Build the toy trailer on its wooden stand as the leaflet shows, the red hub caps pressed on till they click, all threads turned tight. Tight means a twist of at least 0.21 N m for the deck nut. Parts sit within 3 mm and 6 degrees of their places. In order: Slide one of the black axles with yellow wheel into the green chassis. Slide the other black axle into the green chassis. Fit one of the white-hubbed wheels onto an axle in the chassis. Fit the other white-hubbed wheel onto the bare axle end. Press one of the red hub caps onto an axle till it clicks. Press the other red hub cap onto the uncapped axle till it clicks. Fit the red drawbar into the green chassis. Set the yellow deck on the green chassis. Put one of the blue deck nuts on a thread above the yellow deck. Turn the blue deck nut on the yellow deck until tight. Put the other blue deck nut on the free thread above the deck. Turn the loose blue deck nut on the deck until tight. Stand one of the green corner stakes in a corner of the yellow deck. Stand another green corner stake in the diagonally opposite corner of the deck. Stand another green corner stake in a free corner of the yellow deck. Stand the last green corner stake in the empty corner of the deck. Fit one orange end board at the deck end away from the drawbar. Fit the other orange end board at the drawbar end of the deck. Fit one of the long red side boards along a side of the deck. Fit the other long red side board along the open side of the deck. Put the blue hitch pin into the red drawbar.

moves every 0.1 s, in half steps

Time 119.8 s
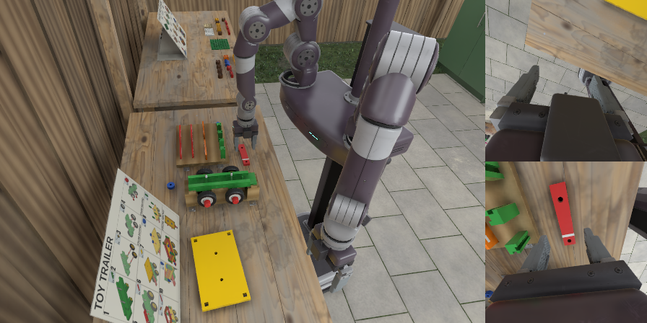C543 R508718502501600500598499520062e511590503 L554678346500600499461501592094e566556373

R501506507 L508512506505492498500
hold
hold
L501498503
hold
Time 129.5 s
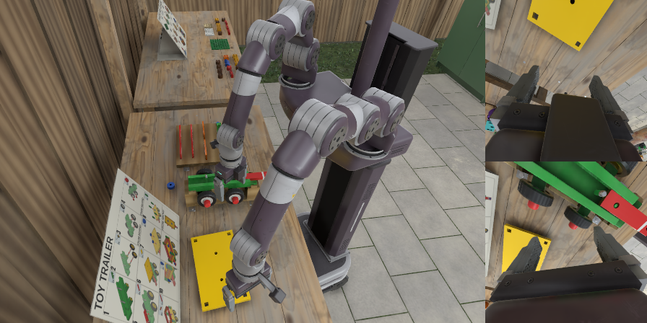C543 R493700426501600502571498570094e516586459 L506703340502600501586498551094e536590370

R425552420499574502500 L431586493498558504500
R437560431499564502500 L457568495499536502500
R451564447498552504500 L480544499499516502500
R471552469496532503500 L496520500
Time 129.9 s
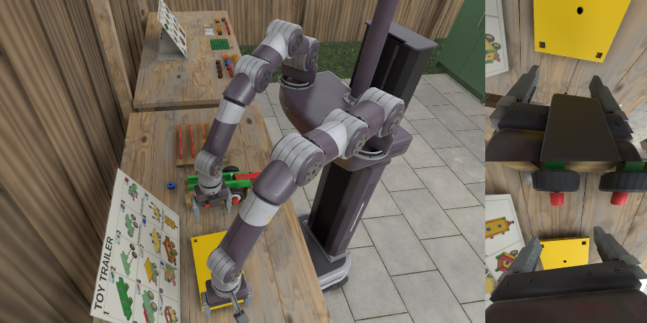C543 R479712411501600503595498531094e509607451 L495717338502600501597498524094e531608370

R487536486496514503500
R496516498
hold
hold
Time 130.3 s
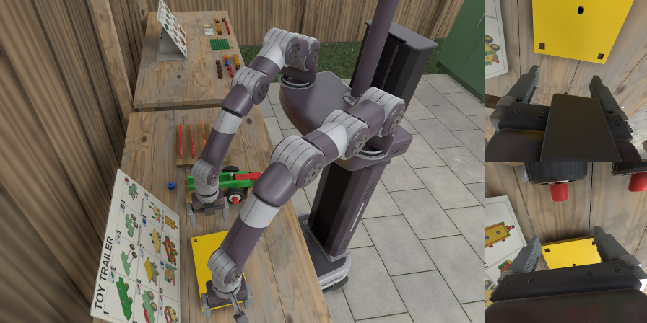C543 R478717409500600501597500525094e508613450 L496718338501600501597499524094e531609370

R502500501
hold
R501502503500500500468 L501500503500500500468
R501518503 L504516505
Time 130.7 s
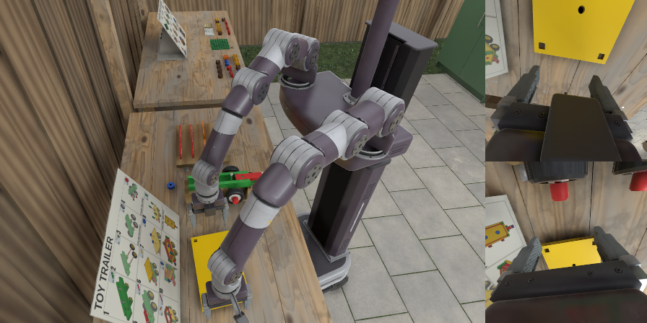C543 R478718409500600501597500525094e508613450 L495718338501600501597499524092e531609370

R504534502 L506532506
R504540500 L506538506499498502500
R504536497 L505534507
R503526495 L504526509
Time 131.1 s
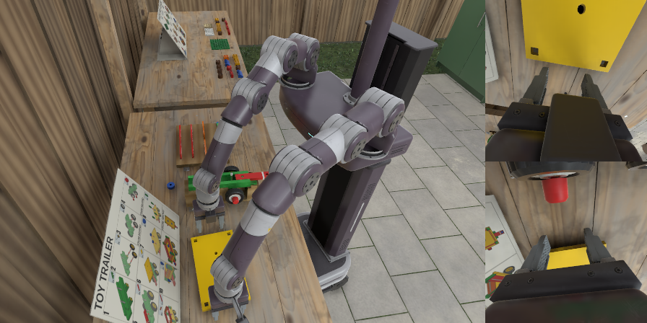C543 R478726409500600502597499525062e508621449 L497727339500600501597499525062e531615370

R506518494 L503518508
R505508491497498501500 L500508509
R506504489 L500502513
R504500488 L499500515
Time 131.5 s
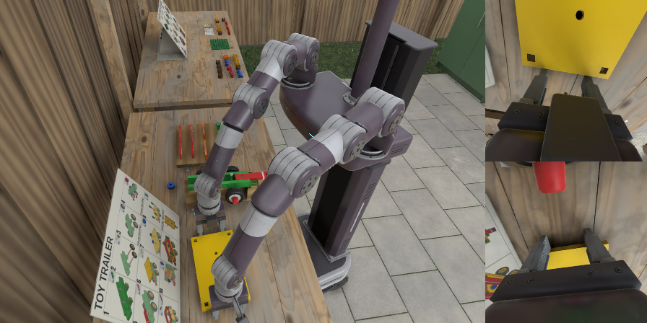C543 R479728406500600501597500526062e509624449 L496729341500600500597500525062e530617370

R503498490 L499498515
R502496492
hold
hold
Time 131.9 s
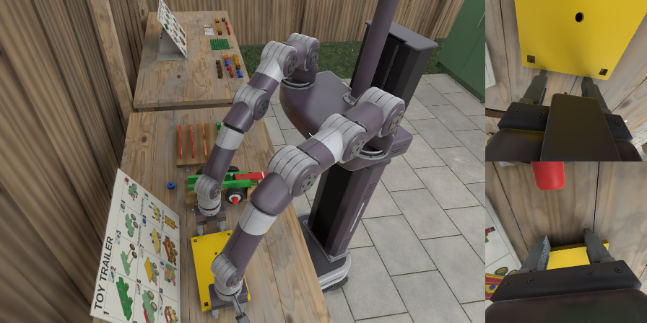C543 R479729406500600502597500525062e509625448 L496729341500600499597500525062e530617371

R504478493 L501480514
R507458495 L503460515
R508434497 L506438519
R510420503 L512426524503498499500
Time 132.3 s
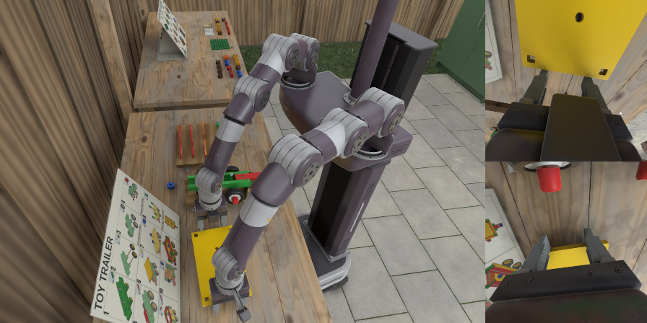C543 R480720407500600502597500525062e510618448 L497720342500600499597500525062e530609371

R509410509498494499500 L521416534503494499500
R502408517498486499500 L530414545504486500500
R492412523498474499500 L544416562504474500500
R482418526496464498500 L555422579504464500500
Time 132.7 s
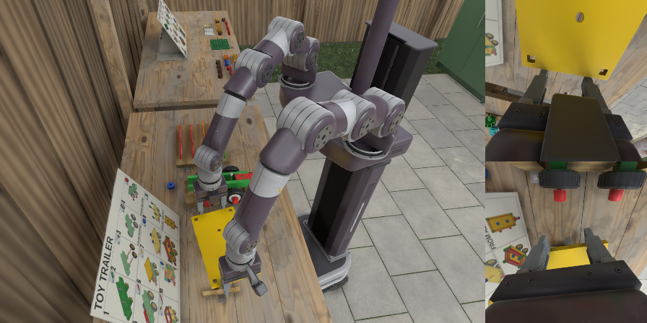C543 R479703412500600502593499538062e510600452 L504703350500600499593501537062e532589374

R473426529496454498500e494448533 L562430596504454500500
R471434530496448500500 L565438612504448500500
R469446529497444501500 L563448628504444497500
R469458529497442501500 L558458639505442498500
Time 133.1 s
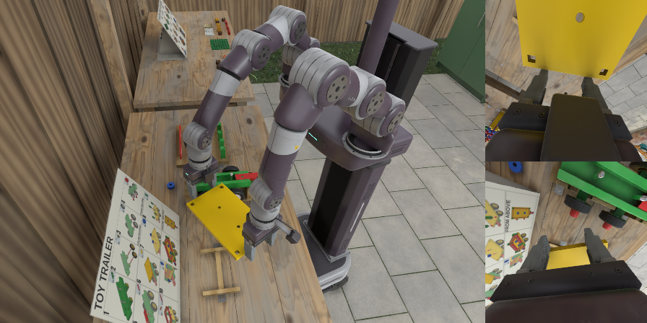C543 R472691420500600502572499570063e508590459 L518692372500600498572501570063e537569384

R470468527496440498500 L548468650505440498500
R473476526496442498500 L537474653504442500500
R476482528496444498500 L522480656503444499500
R479488527496446500500 L509484654503444499500
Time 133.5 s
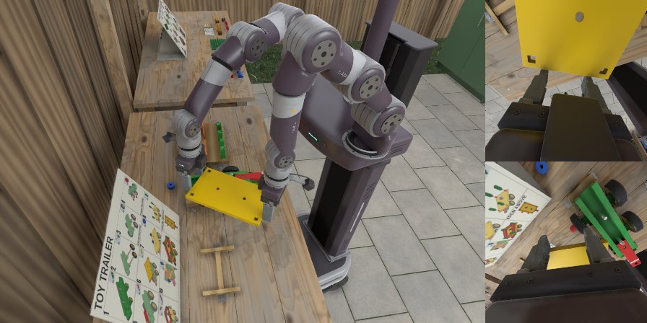C543 R465687426500600502540498592062e504587463 L527688398500600500541500591062e535561402

R479494532498450499500 L493486650500448500500
R478498538498454499500 L479486647502454501500
R475502543498458499500 L467490643504458502500
R476504546499462497500 L462492636504462502500e514500602
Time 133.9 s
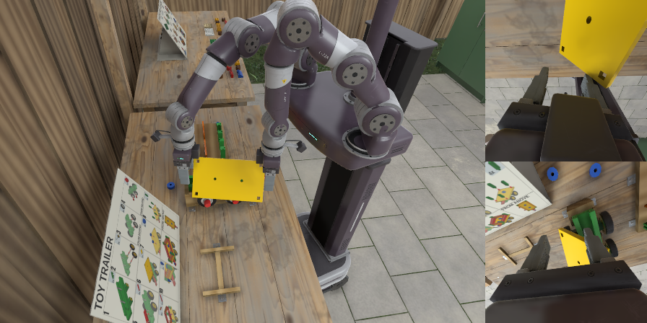C543 R458687434499600500502500600062e501586467 L526688431501600499504501600062e531561428

R477506544501470498500 L458494618504468502500
R477506540501476498500 L457494599502472501500
R481502528500484500500 L468496574499482502500
R487502520500492500500 L485502546502490501500
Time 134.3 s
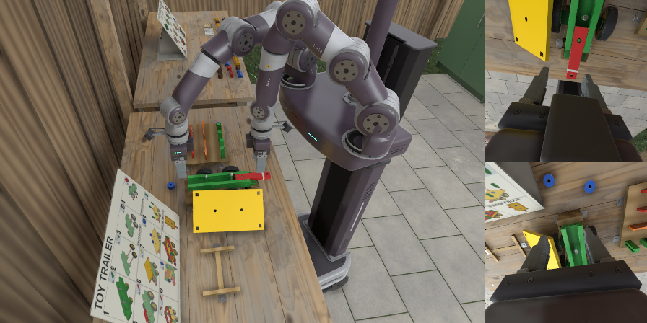C543 R454688441501600500487500599062e498587471 L518688449501600498488502599062e534563443

R490500515500496500500 L489502530502494501500
R493500512500496500500 L492502523502494501500
R496500507 L494500515
hold
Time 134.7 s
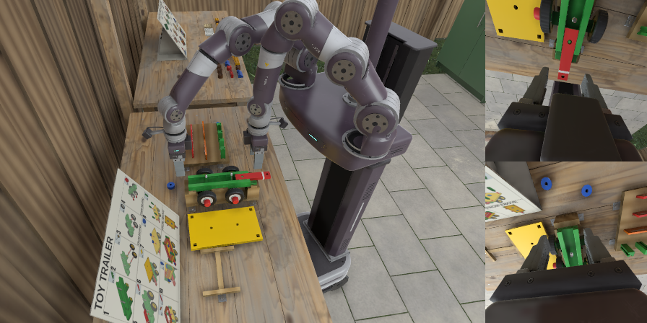C543 R452689443501600500485500599062e497587473 L516689452501600499485501599062e534564446

hold
hold
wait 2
R504496497 L504500497
hold
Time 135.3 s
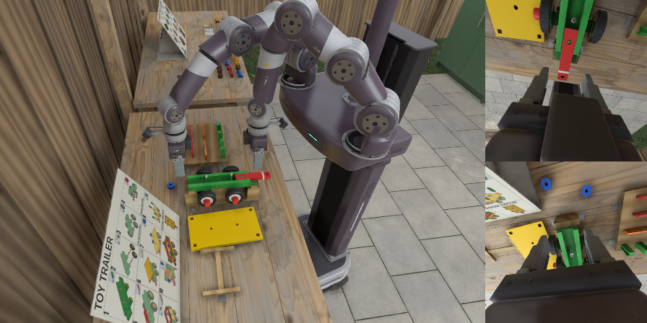C543 R452689443501600500485500599062e497587473 L516689452501600499485501599062e533564446

hold
hold
R502516501 L500514500
R502532501497500501500 L501530498498500499500
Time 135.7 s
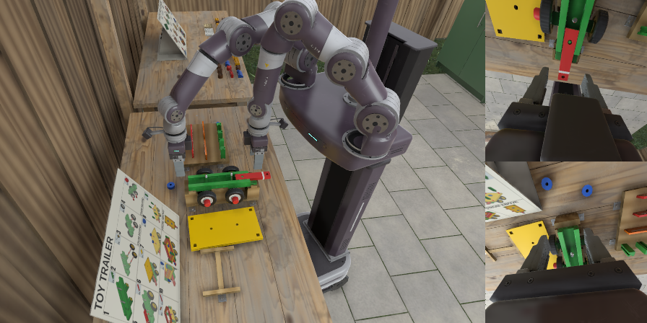C543 R452690443501600500485500599062e496588472 L516690452501600499485501599062e533565446

R502540501 L501540498496500498500
R502538501498500499500 L503538499
R503532499 L502530501
R503524499 L502522501
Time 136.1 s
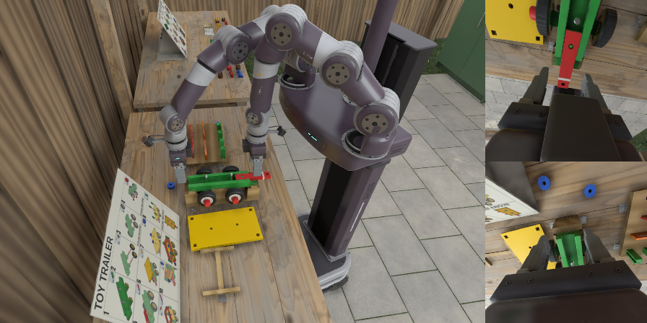C543 R452697443502600499485501599062e495594472 L516697452502600498485503599062e528572448

R503516499 L503518499
R503512499 L503512499
R502510501 L502510501
R502508501 L503510499
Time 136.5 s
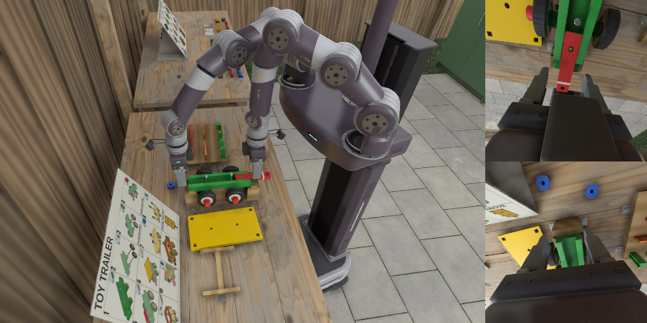C543 R452701443501600499485501599062e494596471 L516701452502600498485502599062e527575449

R502504501
hold
R503498499
hold
R503500499 L502502501
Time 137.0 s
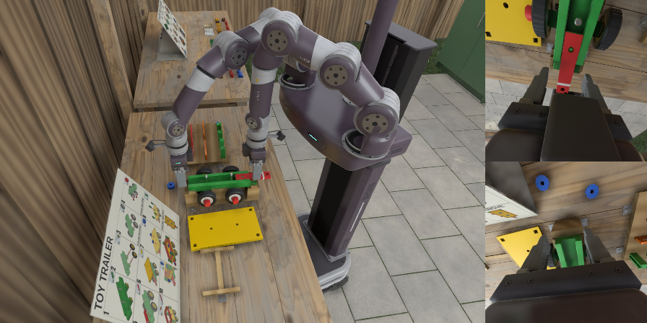C543 R452702443501600499485501599062e494597471 L516702452502600498485502599062e527575449

R503512499 L502512501
R501522498 L503522499
R502522501 L503524499
R502516501 L503518499
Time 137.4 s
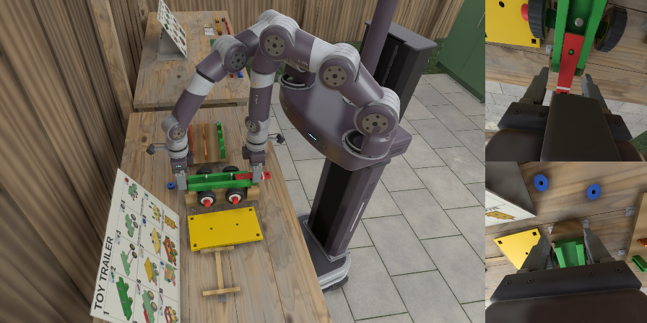C543 R452706443501600499485501599062e493600471 L516706452502600498485502599062e525579450

hold
hold
R498498499 L506498501
R492498498 L511500501
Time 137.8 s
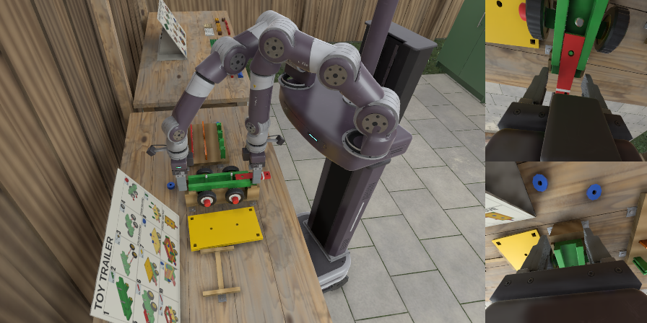C543 R452707443501600499485501599062e493601471 L516707452502600498485502599062e525580450

R488498496 L515500501
R490498497 L515498501
R494498499 L513498500
hold
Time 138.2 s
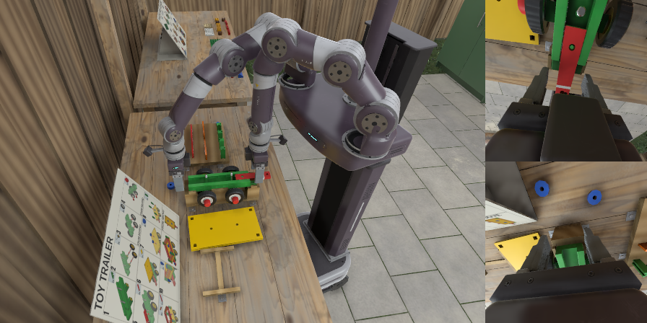C543 R450707443501600499485501599062e492603471 L518707453502600498485502599062e527580450

hold
hold
L506472492502500501500
R503496499 L514450482504500505500
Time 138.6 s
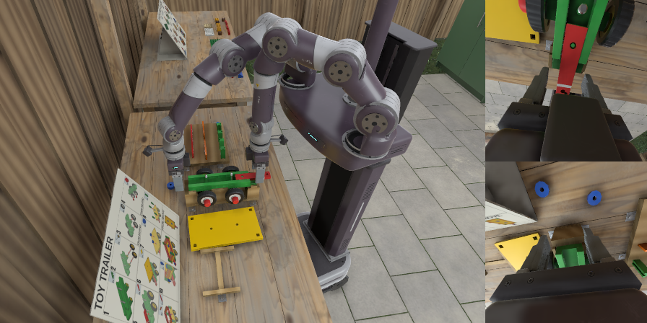C543 R449707443501600499485501599062e492603471 L519705452501600498485502599062e528578449

R505482496499500502500 L530458461
R506466492 L545484445502498501500
R507456486500500504500 L553498433500496500500
R518454462497498510500 L558520424498496499500
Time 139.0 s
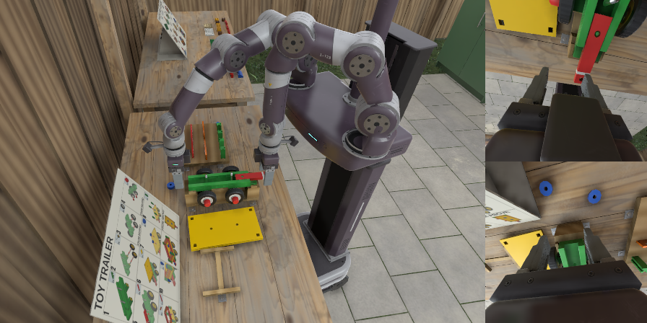C543 R450702441500600498485502599062e493598471 L527700442500600501483499599062e536573439

R529454432494496520500 L565542416498496499500
R539474405493496526500 L565560416498494499500
R543508394493496526500 L558570424
R536536402492496523500 L541562447500498500500
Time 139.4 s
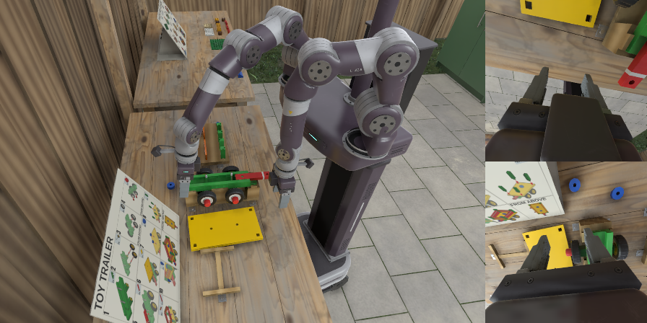C543 R457697424484598494482503598062e503594462 L539712426500600501480499598062e547585425

R525550423494496520500 L521542473
R516554440494498515500 L506528489497498501500
R508562450496498512500 L502518496
R499570459495498509500 L503508499
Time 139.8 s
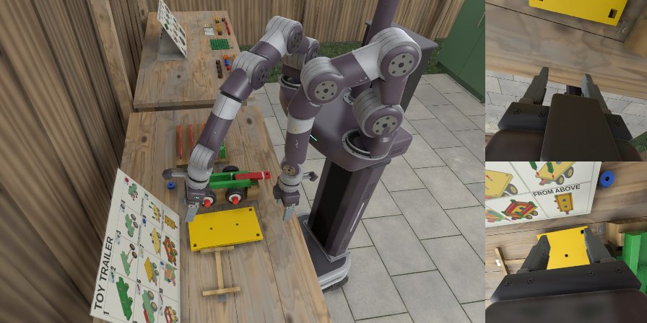C543 R460707410474596491480504598062e508606454 L542719422501600501479499598062e549592422

R494564472
R493542487498500504500
R496520498
hold
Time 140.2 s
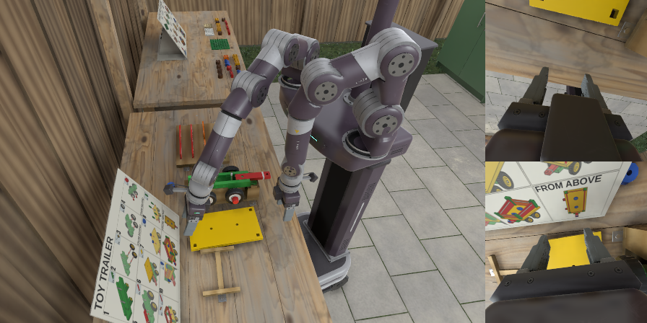C543 R459718405470595490479504598062e508617452 L542719422501600501479499598062e549592422

hold
R499498502 L502498501
R499500502
hold
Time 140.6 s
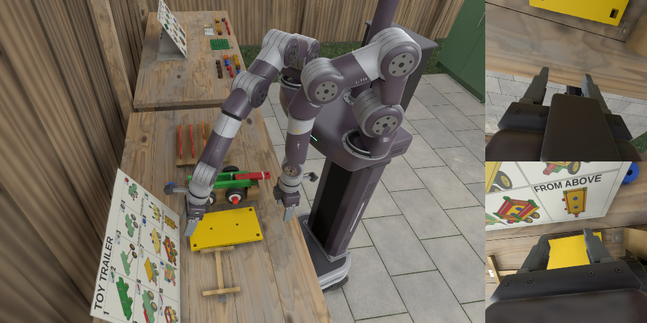C543 R459719405470595489479504598062e508617452 L542719422500600501479499598062e549592422

hold
hold
hold
R500498504 L502498505
hold
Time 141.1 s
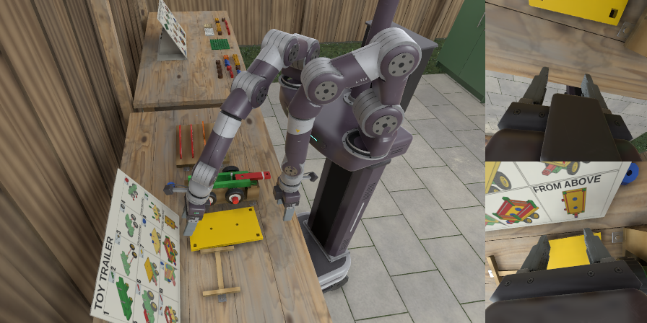C543 R459719405470595489479504598062e508617452 L542719422500600501479499598062e549592422

hold
L502500501
hold
R500502500
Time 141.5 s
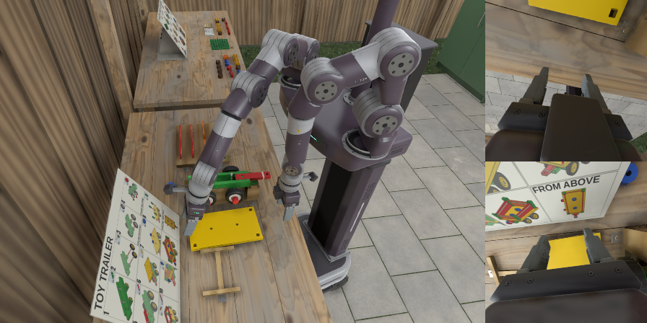C543 R459719405470595489479504598062e508617452 L542719422500600501479499598062e549592422

R495516497
R490530497
R490534497
R490528497
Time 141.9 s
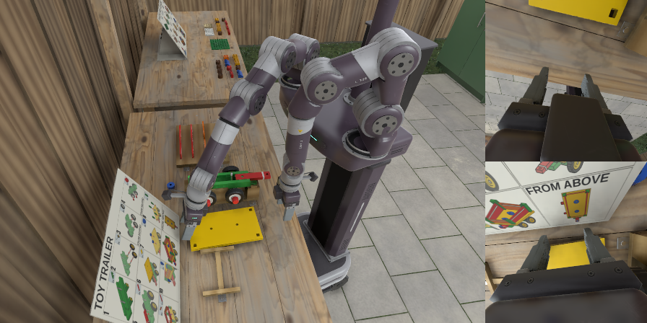C543 R457725404470595490479504598062e507623452 L542719422500600501479499598062e549592422

R494522499
R497516501
R505508503
R513502505
